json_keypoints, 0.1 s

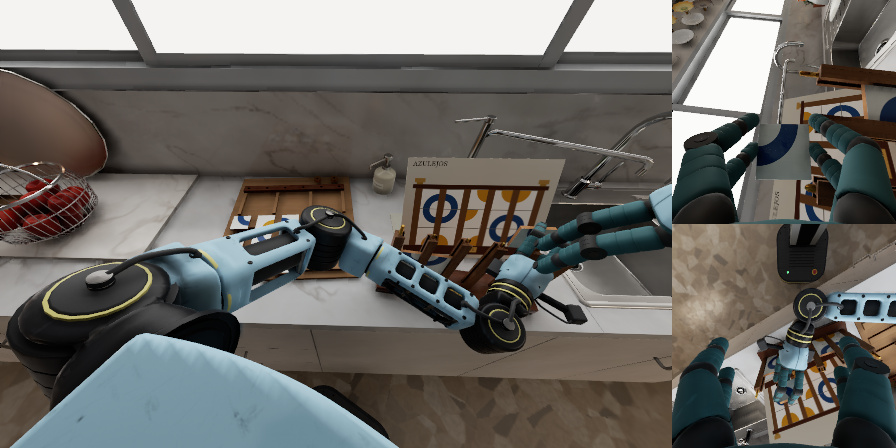R 380 -160 1306, 0 0 -100, 0 100 0, 112, tips 19 -66 131, 19 66 131, -19 66 131, -19 -66 131. L 551 -165 1171, 96 -26 6, 4 -10 -99, 50, tips 18 33 131, 19 -33 131, -19 -35 131, -19 35 131. Base. Head 32 49. Camera 121 39 1531, 56 35 -75, 52 -85 0
{"right": {"points": [379.8, -160.6, 1426.3, 379.7, -226.3, 1306.2, 379.6, -94.6, 1306.4], "thumb": [18.6, -65.9, 131.2], "index": [18.6, 65.7, 131.2], "middle": [-18.6, 65.7, 131.2], "ring": [-18.6, -65.7, 131.2]}, "left": {"points": [435.1, -133.0, 1164.0, 551.9, -168.4, 1136.4, 549.4, -161.1, 1206.5], "thumb": [18.3, 33.2, 130.9], "index": [18.6, -33.5, 130.8], "middle": [-18.6, -35.3, 131.3], "ring": [-18.6, 35.1, 131.1]}, "base": [0.0, 0.0, 0.000], "head": [0.550, 0.849]}

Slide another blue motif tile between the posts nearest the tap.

{"right": {"points": [380.1, -160.2, 1426.2, 379.9, -226.1, 1306.2, 379.8, -94.4, 1306.2]}, "left": {"points": [435.9, -130.9, 1164.2, 552.7, -166.2, 1136.5, 550.2, -159.0, 1206.6], "thumb": [18.3, 33.3, 130.9], "index": [18.6, -33.8, 130.9], "middle": [-18.6, -12.3, 126.3], "ring": [-18.6, 12.1, 126.1]}, "base": [0.1, 0.3, 0.000]}
